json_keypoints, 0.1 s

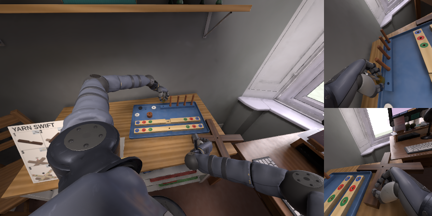R 522 146 33, 55 58 -60, 73 -68 2, 0, tips 19 36 123, 17 56 124, 6 44 73, -10 41 65, -21 39 58. L 573 528 97, 0 0 -100, -99 16 0, 20, tips 15 -30 124, 24 -65 125, 6 -65 125, -10 -42 56, -22 -42 51. Base. Head 46 44. Camera 105 58 639, 50 52 -69, 72 -69 0
{"right": {"points": [456.3, 75.8, 105.5, 514.8, 152.4, 33.3, 529.5, 138.8, 33.6], "thumb": [18.5, 35.6, 123.2], "index": [17.0, 55.7, 123.6], "middle": [6.5, 43.6, 72.9], "ring": [-9.6, 40.8, 65.1], "little": [-21.3, 39.1, 58.3]}, "left": {"points": [573.0, 528.2, 217.0, 553.7, 531.0, 97.0, 593.0, 524.9, 97.1], "thumb": [14.8, -30.0, 123.7], "index": [23.6, -65.0, 124.9], "middle": [6.3, -64.5, 124.8], "ring": [-9.9, -42.3, 56.2], "little": [-21.8, -41.5, 51.0]}, "base": [0.0, 0.0, 0.000], "head": [0.803, 0.763]}

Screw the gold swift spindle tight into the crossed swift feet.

{"right": {"points": [456.3, 77.2, 96.0, 510.7, 155.5, 22.0, 529.6, 138.2, 22.1], "thumb": [15.3, 32.2, 124.2], "index": [15.0, 61.3, 125.5], "middle": [6.5, 43.7, 72.6], "ring": [-9.7, 40.8, 65.3], "little": [-20.8, 39.1, 58.0]}, "left": {"points": [574.5, 522.4, 263.3, 562.5, 523.9, 143.3, 587.3, 520.5, 143.4], "thumb": [17.2, -55.8, 113.7], "index": [21.8, -52.1, 120.9], "middle": [5.7, -50.5, 118.7], "ring": [-10.1, -42.3, 56.2], "little": [-21.5, -41.5, 50.9]}}
